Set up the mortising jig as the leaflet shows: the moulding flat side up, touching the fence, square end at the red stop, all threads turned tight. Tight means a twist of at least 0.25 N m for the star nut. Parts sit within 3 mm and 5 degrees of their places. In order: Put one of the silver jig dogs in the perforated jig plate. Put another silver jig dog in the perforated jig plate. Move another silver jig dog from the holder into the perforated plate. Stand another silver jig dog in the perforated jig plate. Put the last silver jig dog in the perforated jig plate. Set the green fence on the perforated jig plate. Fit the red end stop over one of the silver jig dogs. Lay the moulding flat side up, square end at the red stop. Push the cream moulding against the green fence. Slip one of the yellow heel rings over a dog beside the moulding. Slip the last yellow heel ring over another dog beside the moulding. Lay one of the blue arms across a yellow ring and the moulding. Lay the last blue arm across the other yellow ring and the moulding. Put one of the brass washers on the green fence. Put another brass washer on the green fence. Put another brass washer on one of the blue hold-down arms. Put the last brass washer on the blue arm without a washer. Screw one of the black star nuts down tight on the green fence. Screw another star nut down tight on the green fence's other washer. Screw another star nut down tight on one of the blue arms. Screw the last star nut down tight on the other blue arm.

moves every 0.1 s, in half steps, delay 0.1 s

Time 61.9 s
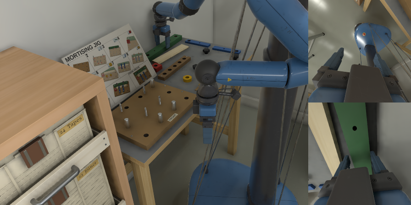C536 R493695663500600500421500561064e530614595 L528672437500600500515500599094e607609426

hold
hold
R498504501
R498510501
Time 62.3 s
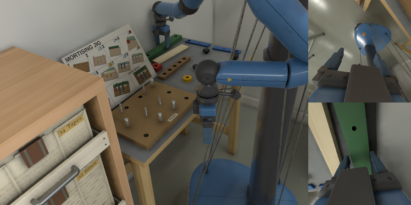C536 R493695663500600500421500561064e529614595 L528672437500600500515500599094e607609426

R498514501
R498514501
R498512501
R498508501
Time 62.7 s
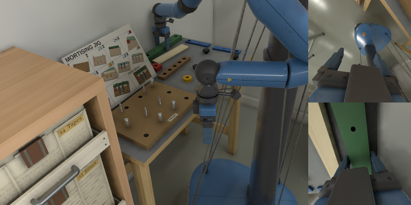C536 R493698663500600500421500561064e528612597 L528672437500600500515500599094e607609426

R500504500
hold
R500500500500500500481
R500500500
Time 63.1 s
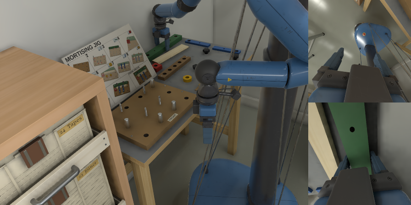C536 R492699663500600500421500561064e528611598 L528672437500600500515500599094e607609426

hold
R500500500
hold
hold
hold
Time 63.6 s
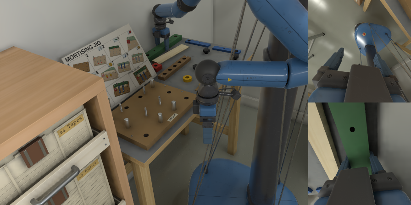C536 R492699663500600500421500561056e528611598 L528672437500600500515500599094e607609426

hold
R500486500
R500472500
R503456498500498500500
R507446489500494500500
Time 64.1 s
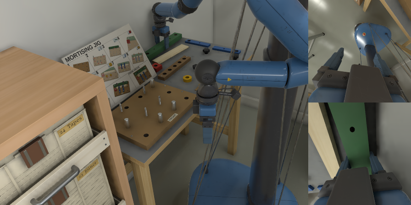C536 R492696663500600500421500561056e529613596 L528672438500600500515500599094e607609426

R518442467500482500500
R528442445500468500500
R535442420500464500500
R534444402499466498500
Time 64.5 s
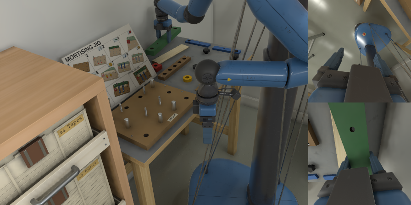C536 R497683654500600501412499547056e534622586 L528672437500600500515500599094e607609426

R524452388499476498500
R510458379498486501500
R497466377
R485476377
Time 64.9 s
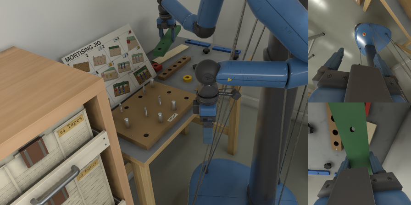C536 R501673630499600501405499532056e543632566 L528672437500600500515500599094e607609426

R475488379499502498500
R468494380499504498500
R462498381498508501500
R457502384498510501500
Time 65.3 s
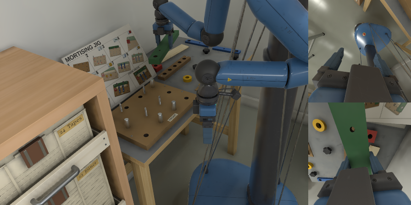C536 R496671603500600501406500535056e549636551 L528672437500600500515500599094e607609426

R452504387498510501500
R449504386498512501500
R446506388498512501500
R443506388498512501500
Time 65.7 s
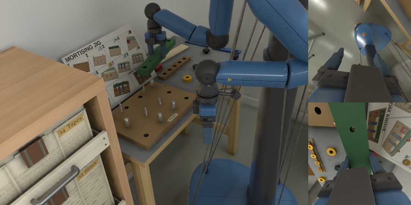C536 R486672579500600501410500543056e554636544 L528672437500600500515500599094e607609426

R441506389498512501500
R439506390498514501500
R439506389498514501500
R441506389498512501500
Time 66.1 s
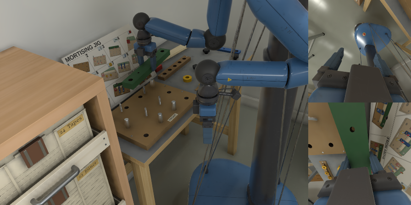C536 R473673555500600501414500552056e550636543 L528672437500600500515500599094e607609426

R441508389498512501500
R442510390498512501500
R450512404498510501500
R457512421498508501500
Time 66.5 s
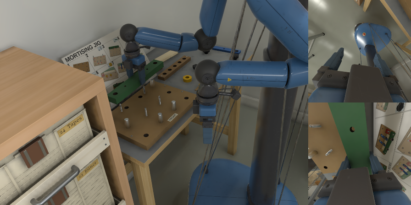C536 R461676531500600500419500559056e540635540 L528672437500600500515500599094e607609426

R470512448
R483510475500502500500
R494506490
R498500497
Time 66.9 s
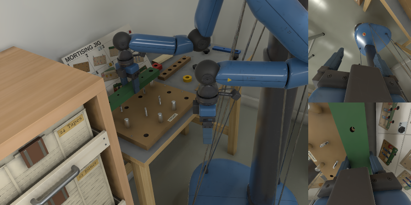C536 R456678522501600500421500562056e533633537 L528672437500600500515500599094e607609426

hold
hold
hold
R500502500
R502506499
